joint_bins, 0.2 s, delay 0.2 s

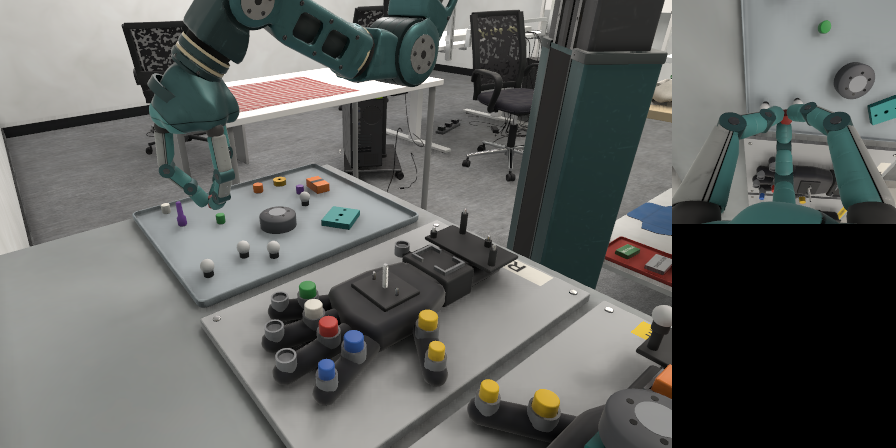R joints -47 26 90 -18 -81 -155, 440 341 97, 0 -1 -100, -94 -34 0, 7, tips 0 -9 152, 11 6 152, -11 7 152. Torso joints 717. Base. Camera 211 845 332, 12 -88 -47, -99 -12 -3

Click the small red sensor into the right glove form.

112 137 115 132 135 124 14 128 128 128 128 128 128 128 128 128 128 128 128 128
